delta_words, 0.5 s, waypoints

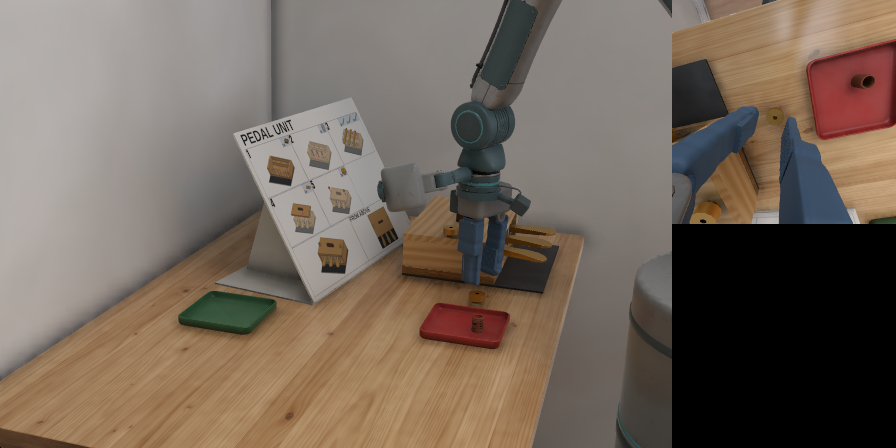R 230 511 1378, 0 100 1, -75 1 -66, 33. Base. Camera 561, 1 30 95, 100 -2 0

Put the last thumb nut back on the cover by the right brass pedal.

R right 1 down 38 away 1 tipnear 1 B500500500
